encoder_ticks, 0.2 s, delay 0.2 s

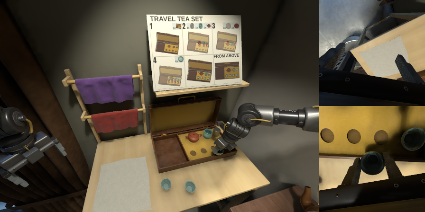R joints 94 68 -115 113 -61 -11 118, 447 -446 89, 16 4 -99, 24 -97 0, 47. L joints 127 44 -126 123 -69 17 -147, 447 318 262, 0 0 -100, 75 -66 0, 110. Torso joints 789. Base. Head -14 35. Camera 135 -22 682, 79 -20 -58, -25 -97 0
3120,2827,739,3331,1354,1922,3387,47,3494,2545,614,3445,1265,2243,371,110,789,0,0,2048,1886,2451

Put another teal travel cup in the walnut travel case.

3124,2786,711,3215,1393,1970,3323,43,3496,2545,615,3446,1264,2245,372,110,788,0,0,2048,1886,2451
